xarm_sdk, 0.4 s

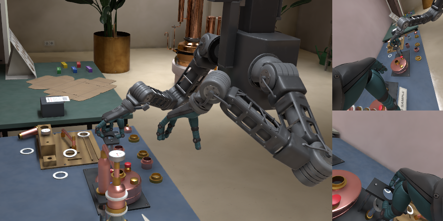R 515 -128 161, 17 7 -98, 98 1 18, 29, tips 16 17 109, 16 78 109, 6 45 63, -10 43 56. L 390 300 332, 0 0 -100, -58 82 0, 96, tips 15 12 123, 21 -106 124, 4 -106 125, -13 -107 122. Base. Camera 839 1360 851, -33 -88 -35, -94 33 5
right.set_servo_cartesian([515.2, -128.2, 161.0, 169.9, -4.1, 91.5])
right.set_gripper_position(258)
right.move_thumb(15.9, 17.4, 108.8)
right.move_index(15.9, 77.6, 109.4)
right.move_middle(6.3, 45.3, 62.8)
right.move_ring(-9.9, 43.0, 56.0)
left.set_servo_cartesian([389.7, 299.5, 332.2, -179.8, -0.1, -144.8])
left.set_gripper_position(850)
left.move_thumb(15.1, 12.0, 123.1)
left.move_index(21.1, -105.7, 124.2)
left.move_middle(4.0, -106.2, 125.3)
left.move_ring(-12.5, -106.9, 121.5)
base.move(0.0, 0.0, 0.0)

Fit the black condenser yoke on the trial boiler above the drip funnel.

right.set_servo_cartesian([515.3, -128.3, 157.2, 169.8, -4.1, 91.5])
right.set_gripper_position(255)
right.move_thumb(16.4, 16.3, 110.7)
right.move_index(15.9, 78.1, 111.4)
right.move_middle(6.3, 45.4, 62.8)
right.move_ring(-9.9, 42.6, 55.9)
left.set_servo_cartesian([389.8, 299.5, 332.4, -179.8, -0.1, -144.8])
